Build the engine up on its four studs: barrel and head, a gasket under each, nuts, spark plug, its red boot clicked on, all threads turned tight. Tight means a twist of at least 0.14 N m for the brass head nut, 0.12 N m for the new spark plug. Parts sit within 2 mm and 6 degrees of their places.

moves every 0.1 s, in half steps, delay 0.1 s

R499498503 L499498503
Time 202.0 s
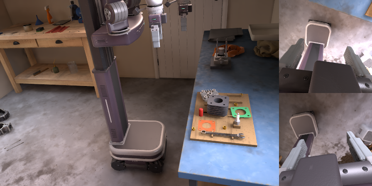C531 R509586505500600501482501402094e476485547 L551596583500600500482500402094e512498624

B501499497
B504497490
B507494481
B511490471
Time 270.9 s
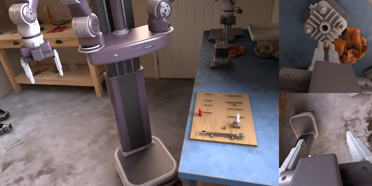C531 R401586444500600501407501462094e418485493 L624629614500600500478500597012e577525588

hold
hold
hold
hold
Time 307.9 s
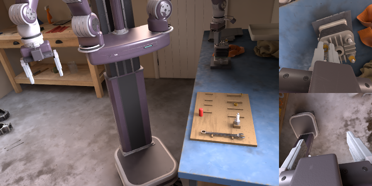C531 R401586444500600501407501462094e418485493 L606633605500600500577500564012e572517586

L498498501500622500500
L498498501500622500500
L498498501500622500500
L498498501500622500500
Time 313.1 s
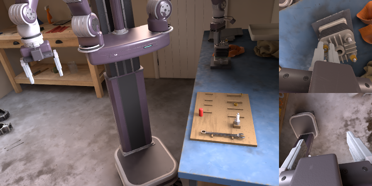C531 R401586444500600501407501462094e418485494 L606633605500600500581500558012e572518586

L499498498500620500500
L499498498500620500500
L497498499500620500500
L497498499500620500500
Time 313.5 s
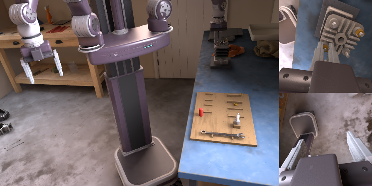C531 R401586444500600501407501462094e418485494 L606633605500600500597500474012e572518586

L497498499500620500500
L497498499500620500500
L497498499500620500500
L496498499500620500500
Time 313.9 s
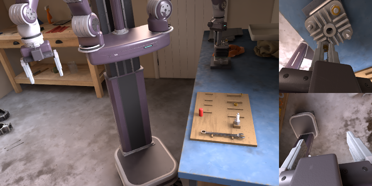C531 R401586444500600501407501462094e418485494 L607633605501600500542500409012e572518586

L496498499500620500500
L496498501500620500500
L496498501500620500500
L496498501500620500500
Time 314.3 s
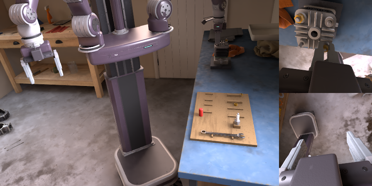C531 R401586444500600501407501462094e418485494 L607634605501600500458500409012e572518586

L496498501501620502500
L497498503501620502500
L497498503500620500500
Re500502500 L497498503500620500500e506496504
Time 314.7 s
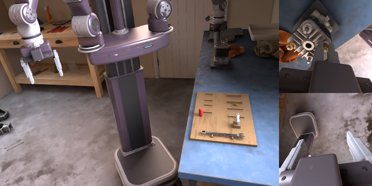C531 R401586443500600501407501462094e418485494 L606634605500600500403500475012e572518586

L497498503502620499500
L499498503501620497500
L499498503500612500500
L499498504500572500500
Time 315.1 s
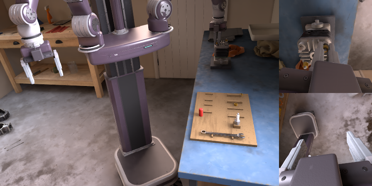C531 R401586444500600501407501462094e418485494 L606634605500600500418500558012e573518587

hold
hold
hold
L501498502502452499510
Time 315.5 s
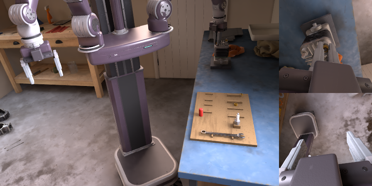C531 R401586443500600501407501462094e418485494 L606634605500600500432500574012e573518587

L501498502502402499508
L499498503500380500500
L498498501500380500500
L497498499500380500500
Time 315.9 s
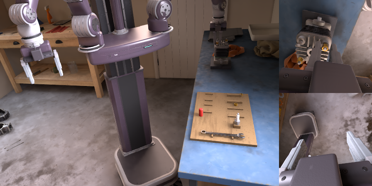C531 R401586444500600501407501462094e418485494 L606634605500600500401500516022e573518587

L499498498500380500500
L499500498500380500500
L499500498500382500500
L498498501500382500500
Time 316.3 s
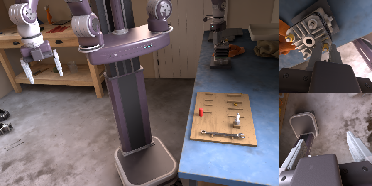C531 R401586444500600501407501462094e418485494 L606634605500600500424500435020e573518587

L498498501500380500500
L497498499500380500500
L499498498500380500500
L499498498500380500500
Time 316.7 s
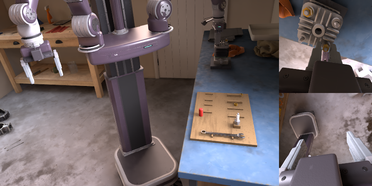C531 R401586444500600501407501462094e418485494 L606634605501600500501500400020e573518587

L500498500500380500500
L500498500500380500500
L498498501498380501500
L497498499500380500500
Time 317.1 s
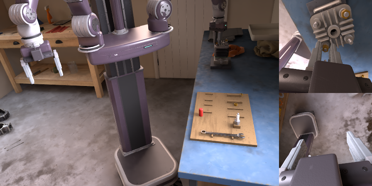C531 R401586444500600501407501462094e418485494 L606634605500600500577500437020e573518586

L497500499500380500500
L499500498500382500500
L500498500500382500500
L497498499500380500500
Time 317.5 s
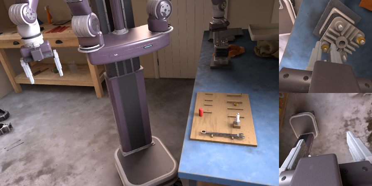C531 R401586444500600501407501462094e418485494 L606634605500600500598500518020e573518587

L497498499500380500500
L497498499500380500500
L500498500502396499480
L500498500502476499500
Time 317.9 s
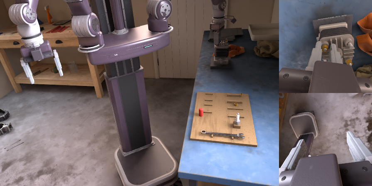C531 R401586444500600501407501462094e418485494 L606634605500600500550500587020e572518587

L500498500500566500500
L500498500499612498500
L500498500499620498500
L500498500500620500500
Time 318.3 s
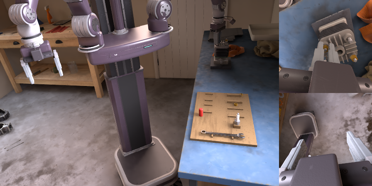C531 R401586444500600501407501462094e418485494 L606634605501600500582500557012e572518586

L500498500500620500500
L499498498500620500500
L497498499500620500500
L497498499500620500500
